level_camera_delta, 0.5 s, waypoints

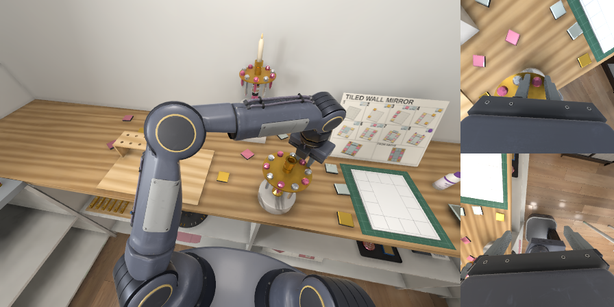R 498 312 -1, 0 100 0, 7 0 -100, 110. L 247 437 352, 19 97 18, 67 0 -75, 29. Base. Head 8 49. Camera 1504, 0 75 66, 100 0 0

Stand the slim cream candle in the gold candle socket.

R500500500500500500500 L472450513500491500503 B500500500
